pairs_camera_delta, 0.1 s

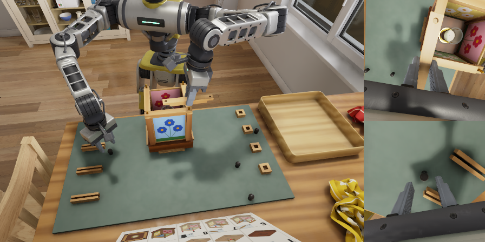R -283 90 798, 0 66 75, -60 60 -53, 41. L 22 -70 663, -17 67 72, -14 -74 66, 19. Base. Camera 732, 0 -66 -75

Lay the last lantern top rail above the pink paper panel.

R: position x=+0 y=+0 z=+0 | L: position x=-33 y=-37 z=+39 rotation rx=+0.5 ry=-0.1 rz=+0.3 grip=-19 | base forward=+0 left=+0 turn_left=+0.0
